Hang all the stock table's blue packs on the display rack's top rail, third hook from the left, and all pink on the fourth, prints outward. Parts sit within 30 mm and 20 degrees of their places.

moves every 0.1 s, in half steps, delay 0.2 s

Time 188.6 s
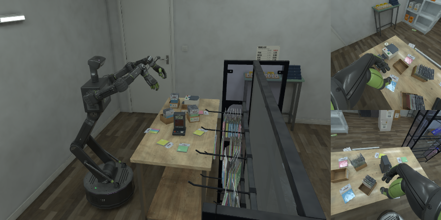C524 R470685789521590538564516425018t514530625i523563626m506564625r490541566l479539560e407652725 L490681860538582457449480416019t515470624i524437625m506436625r490460566l479461560e399664900

R516580565495516480500e519544581 L532586564518470495500
R510580566497514478500e521566581 L526588563520472495500
R509584552497510482500e520588561 L520590559518478495500
R510586527499508486500e516602535 L515588551512484495500
R508576502e511592509 L508578538506490498500
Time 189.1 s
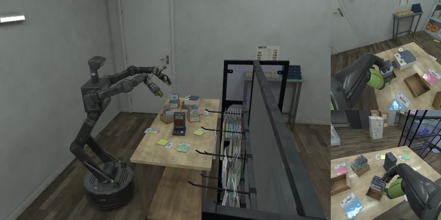C524 R477708806541587528553503415018t514530625i523563626m506564625r490541566l479539560e413667745 L500706879550585483474496403019t515470624i524437625m506436625r490460566l479461560e402672899

R507566486e506574494 L504570526
R507548480 L499552518
R503534486 L497536512
R500516492 L496516506
R498504496 L498504502
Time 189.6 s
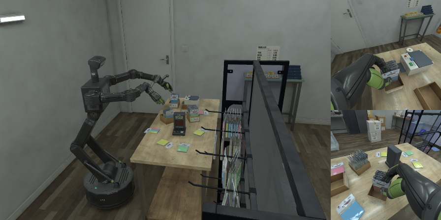C524 R480726806545585527551500414018t514530625i523563626m506564625r490541566l479539560e414683744 L503726888552585489480500402019t515470624i524437625m506436625r490460566l479461560e402680900

hold
hold
hold
hold
R498496496
R498496494 L498494496
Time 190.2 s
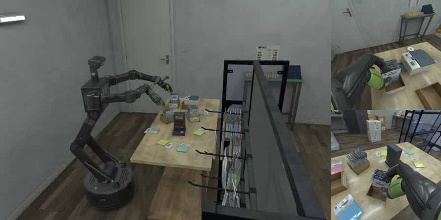C524 R480728805545585527551500414018t514530625i523563626m506564625r490541566l479539560e414684744 L503727888552585489480500402019t515470624i524437625m506436625r490460566l479461560e402680900

hold
hold
hold
R503510492500504498500 L497508508502502500500
R509522483500506498500 L495520518502504500500
R509528483 L495526518
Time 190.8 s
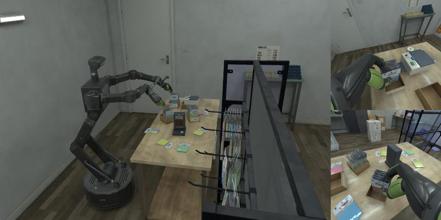C524 R480728805546585527550500414018t514530625i523563626m506564625r490541566l479539560e414684744 L503727888552585489480500402019t515470624i524437625m506436625r490460566l479461560e402680900

R505526486e500534502 L499526512
R503526488e498538500 L500524508e506508498
R501528488e498534502 L500526506
R501524488 L498524506
R501524488 L498524508
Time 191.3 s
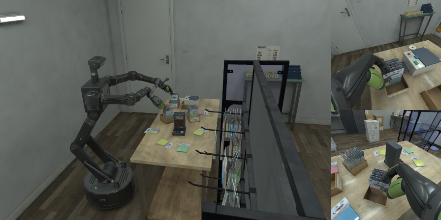C524 R483736801547585526548500413018t514530625i523563626m506564625r490541566l479539560e414692742 L503735893551585489478500402019t515470624i524437625m506436625r490460566l479461560e402683901

R501522490 L498518508
R502514494 L498514504
R500506494
L498498498
hold
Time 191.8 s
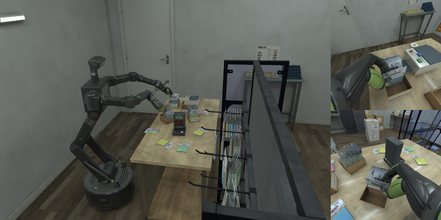C524 R484742799547585526548500413018t514530625i523563626m506564625r490541566l479539560e414695741 L504741895551585489478500402019t515470624i524437625m506436625r490460566l479461560e402686900

hold
hold
R496498500t501506500i500494500m500495500 Lt500496500i500504500m500505500
R496498502
R494498504t500506500i500494500m500495500 L496496496i500505500m500505500
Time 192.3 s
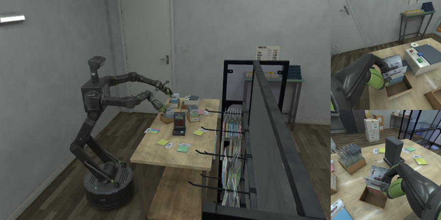C524 R484742799547585526548500413018t515530625i523563626m506564625r490541566l479539560e413695741 L504741895552585489478500402019t515470624i524437625m506436625r490460566l479461560e402686900

Rt500505500i500494500m500495500 Lt500497500i500505500m500505500
R496496502t500505500i500494500m500495500 L498496496t500497500i500505500m500505500
R496496502t500505500i500494500m500495500 Li500505500m500505500
Rt500505500m500495500 Lt500497500i500505500m500505500
Rt500504498i499497498m500499499l500500499 Lt500497500i499505500m500504500
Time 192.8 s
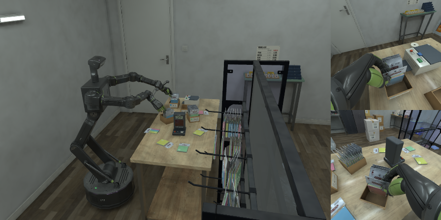C524 R483742801547585526549500413000t515539625i524554626m506555625r490541566l479539560e413695743 L504741894552585489478500402005t515465624i524444625m506445625r490460566l479461560e402686900

Rt501509497i499495498m500498498r500500498l500501498 Lt500497501m500503500
Rt501513495i498494497m500496497r500500497l501500497 Lt500500501i499501500m500501500
Rl501501497 Lt500496499i499502499m500502499r500500499l500500499
Ri498493498m499494498r500500497 L496496496t501491496i499504498m499504497r500500497l500500498
R496486498r500500497l501501498 L496484496t501489495i499505498m499505497l501500497
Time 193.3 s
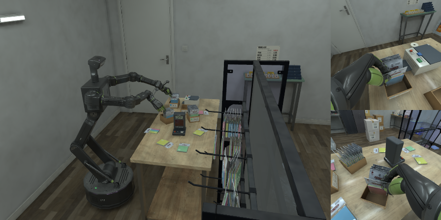C524 R483742801547585526548500413000t515541624i524552626m507554625r490541564l479539558e413695743 L504741894552585489478500402000t515463625i523449626m507448626r490460566l479461560e402686900

R496470498i499493497r500500497l500500498 L498468498r500500497
R496450498 L498448496t501489496i499506498m500505498r500500497l501499497
R496434500t502512496r500500497l500500498 L496432494r500500497
R496414500e504452508 L496408494r500500497l500500498e496462500
R496398500i498494498m500495497r500501497l500501498e502440508 L496390494t501489497i499505498r500500497l500500498e498452498
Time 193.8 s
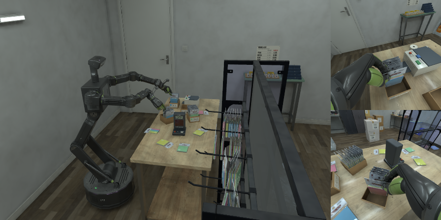C524 R483735801547585526548500413000t515541624i524552625m506553625r490540560l479540554e414691742 L503733894552585489478500402000t515462624i524450625m506450625r490460562l479461556e401682901

R496386494500500502500e500430502 L493380484498504500500e502472498
R493386484500498504500e498422494 L490382471494508500500r500499497l500499498e498458496
R488390461501494510500r499501498l500501499e494426466 L483394451488516501500e496448496
R478398435503488520500e493442444 L477398427482522501500
R469400424505484522500e488452429 L467406418482528503500r499499499l500499499
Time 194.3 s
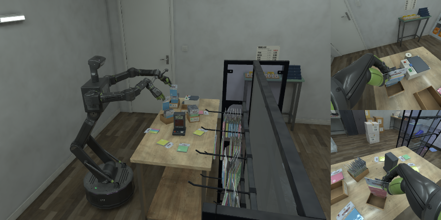C524 R482707800545586526550501413000t515541624i524552626m506553625r490541557l478541552e414672738 L502704890551585484474497403000t515462624i524450625m507449625r490460558l479460553e399670902

R461404428505480520500e482456429 L461408418484530503500
R452404435505478516500e474442431 L453410423484532503500
R444406443507476514500e468444432 L445414425486532503500r500498499l500499499
R437406446507474512500e468458436 L439414428490534503500
R431410448507472510500e464464438 L433416428492536500500
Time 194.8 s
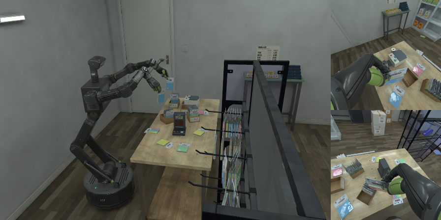C524 R472681782524590536562514423000t515541624i524552626m506553625r490542556l478542551e408657718 L492680867541581459450482415000t515462624i524450625m507449625r490459557l478459552e396662903

R427414450506472506500e456458439 L430420430492536500500
R421416453506470504500e454462441 L424422433494536500500
R415420455506470502500e448464441 L418424435496536500500
R411426457506468502500e446470443 L412430441498538500500
R407430460504468500500e449480447 L404436446502540500500
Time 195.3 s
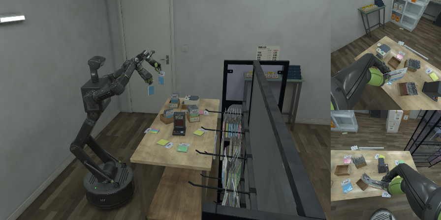C524 R452658769507589545579522443000t515541624i524552626m506553625r490542556l478542551e395647701 L472658848524578443425478437000t515462624i524450625m507449625r490457556l478458551e392655904

R403436460504468496500e445482449 L399440450504540498500
R399440460504466494500e443488449 L395444452504540498500
R397444460502466494500e451496455 L391448457506540498500
R402454466502468492500e460504462 L387454461510540497500
R408466470500470492500e458504465 L386460467510540497500
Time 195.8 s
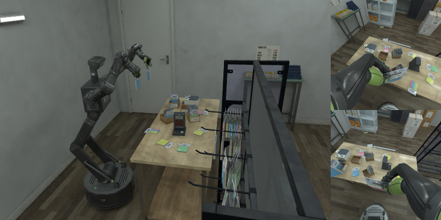C524 R425641759496587549593521471000t515541624i524552626m506553625r490542556l478542551e380643686 L445642834504580440407480468000t515462624i524450625m507449625r490457556l478458551e388649904

R426476475500476492500e456500469 L390470475512540497500
R445478483500482494500e465498478 L397476480512536497500
R467488492500490498500 L417484487510528497500
R488496497500496500500 L439490492508520498500
R500498500 L466494496504512500500
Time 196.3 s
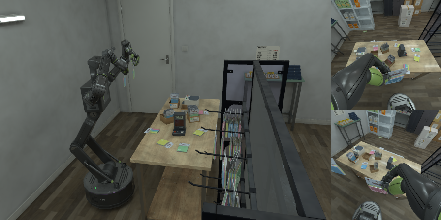C524 R405633752491588547599514492000t515541624i524552626m506553625r490542556l478542551e371643679 L415634827488586451401486500000t515462624i524450625m507449625r490457556l478458551e384644904

hold
hold
hold
hold
hold
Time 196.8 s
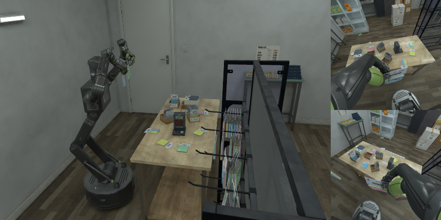C524 R405633752491588547599514493000t515541624i524552626m506553625r490542556l478542551e371643679 L409634827485588454401486506000t515462624i524450625m507449625r490457556l478458551e384643903

R496498502
R496498504 L496498502
R496498502 Lt502488496
hold
hold
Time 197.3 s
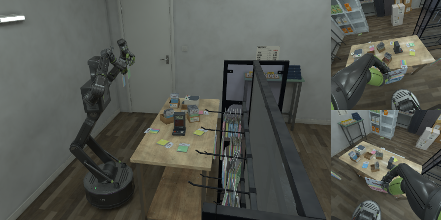C524 R405633752491588547599514493000t515541624i524552626m506553625r490542556l478542551e371643680 L409634827485587454401486506000t515462624i524450625m507449625r490457556l478458551e383644903

hold
hold
hold
hold
hold
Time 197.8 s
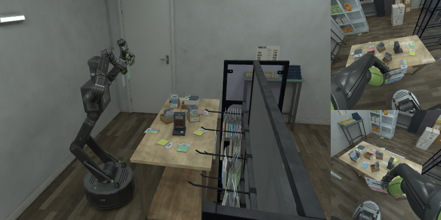C524 R405633752491588547599514493000t515541624i524552626m506553625r490542556l478542551e371643680 L409634827485587454401486506000t515461624i524450625m507449625r490457556l478458551e383644903

hold
hold
hold
hold
hold
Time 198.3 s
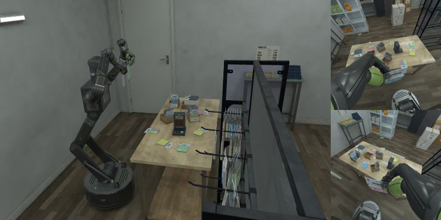C524 R405633752491588547599514493000t515541624i524552626m506553625r490542556l478542551e371643680 L409634827485587454401486506000t515461624i524450625m507449625r490457556l478458551e383644903

hold
hold
hold
B500499500
B501495500
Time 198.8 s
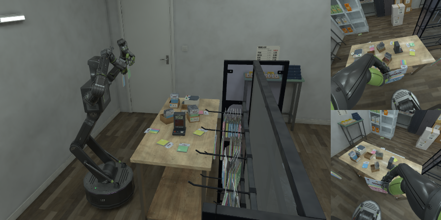C524 R405633752491588547599514493000t515541624i524552626m506553625r490542556l478542551e371643680 L409634827485587454401486506000t515461624i524450625m507449625r490457556l478458551e383644903

Rt503512496i498492497m500496498r500501500 B502488499
B502482498
B503476498
B504470498
B504465497
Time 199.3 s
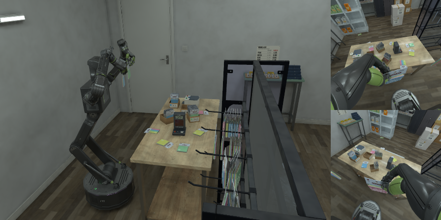C524 R405633747491588547599514493000t515541624i524552626m507554625r490543556l478542551e371643672 L410634822485587454401486507000t515461624i524450625m507449625r490457556l478458551e385643896

B505460496
B505456496
B506451496
B507447496
B507445496
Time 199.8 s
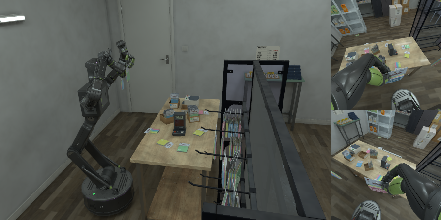C524 R406633724492588547599514492000t515541624i524552626m507554625r490543556l478542551e370643649 L411634799484587454401486508000t515461624i524450625m507449625r490457556l478458551e387644873

B507441495
B508438495
L496498498 B508437495
B508436495
Lt501488495i498504498m499504498 B508435495
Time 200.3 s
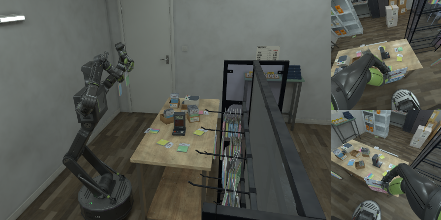C524 R406633691492588548599514490000t515541624i524552626m507554625r490543556l478542551e370643616 L413634766483587454401486510000t515461624i524450625m507449625r490457556l478458551e390644839

B508434495
B508435494
B508436494
B507438495
B507440495
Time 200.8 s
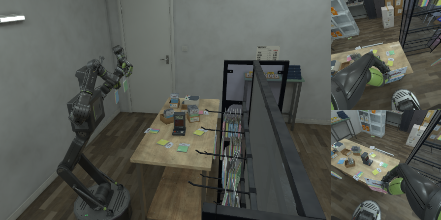C524 R406633653493588548598514488000t515541624i524552626m507554625r490543556l478542551e368643580 L414634728483587455402486512000t515461624i524449625m506449625r490457556l478458551e393644802

B507442495
B507446496
B506450496
B506454496
B505459497
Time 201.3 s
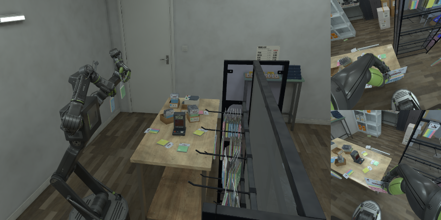C524 R405633620494587548598514486000t515541624i524552626m507554625r490543556l478542551e366643548 L415634694482588455402486513000t515461623i524449625m506449625r490457556l478458551e395644771

B505463497
B504469497
B503474498
B502480499
B502486499
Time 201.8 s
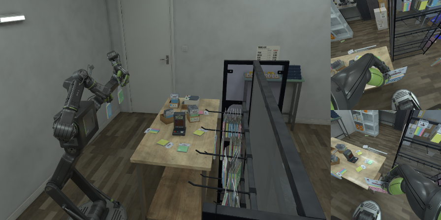C524 R404633599495587548598514485000t515541624i524552626m507554625r490543556l478542551e364643529 L415634673481588456402486515000t515461623i524449625m506449625r490457556l478458551e396644751

B501492499
B501497500
B503497500
B506492499
B509486499
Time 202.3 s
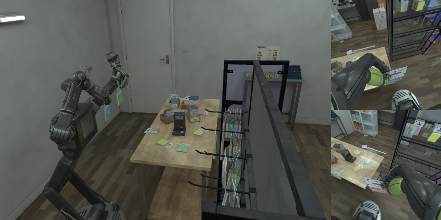C524 R404633593495588548598514485000t515541624i524552626m507554625r490543556l478542551e364643524 L415634668481588455402486515000t515461623i524449625m506449625r490457556l478458551e396644746

B512482499
B516477498
B519472497
B521467497
B524464497
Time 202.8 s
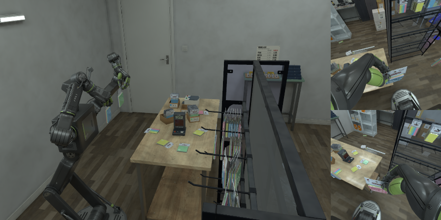C524 R409633583495588548598514484000t515541624i524552626m507554625r490543556l478542551e369643512 L420634657481587455402487515000t515461623i524449625m506449625r490457556l478458551e403643734

B527461497
B530457497
B532453496
B533450496
B535447496
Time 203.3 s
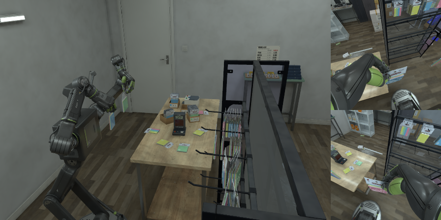C524 R419633560496588548598514483000t515541624i524552626m507554625r490543556l478542551e379643487 L431634634480587455402486516000t515461623i524449625m506449625r490457556l478458551e415644709

Lt500489496 B537445496
B539443495
B540441495
B540440495
B541439495
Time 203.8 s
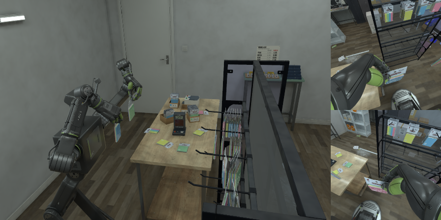C524 R433633525497588548597514481000t515541624i524552626m507554625r490543556l478542551e392643454 L446634599480587456403486518000t515461623i524449625m506449625r490457556l478458551e432644674

Ri499493497 B542438495
B541438495
B541439495
B541440495
B540441495
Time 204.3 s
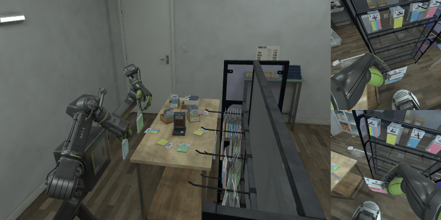C524 R448633487497588548597514480000t516541624i525552626m507554625r490543556l478542551e405643416 L462634560479587456403486520000t515461623i524449625m506449625r490457556l478458551e449644636

B538443496
B538445496
B535448496
B534449496
B532453496
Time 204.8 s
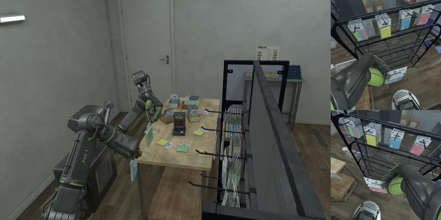C524 R461633450498587548597514478000t516541624i525552626m507554625r490543556l478542551e417643382 L477634524478588457403486522000t515461623i524449625m506449625r490457556l478458551e465644601

B529457496
B527460497
B524464497
B522468497
B519472498
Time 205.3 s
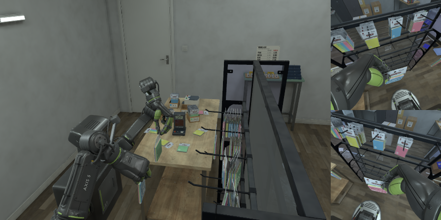C524 R471633422499587548596514477000t516541624i525552626m507554625r490543556l478542551e426643355 L488634496477588457404486523000t515461623i524449625m506449625r490457556l478458551e476644574

B516477499
B512482499
B509487498
B506491499
hold
